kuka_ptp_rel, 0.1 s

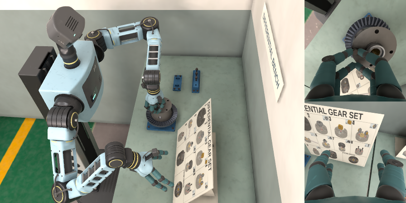R joints 1 44 25 133 -121 90 -86, 469 -340 260, 69 19 -70, 27 -96 0, 112, tips 18 -66 131, 19 65 131, -19 65 132, -19 -66 131. L joints 93 29 -99 115 -91 82 133, 374 46 138, 0 0 -100, 68 73 0, 7, tips 19 12 131, 19 -11 130, -19 -5 128, -19 6 128. Torso joints 726. Base. Camera 576 -836 1223, -16 64 -75, 99 14 -8

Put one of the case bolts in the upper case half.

R: GRIP(111.2)
L: PTP_REL {A1 -0.02, A2 -0.17, A3 0.09, A4 0.63, A5 -0.06, A6 0.20, A7 -11.82}
L: GRIP(0.0)
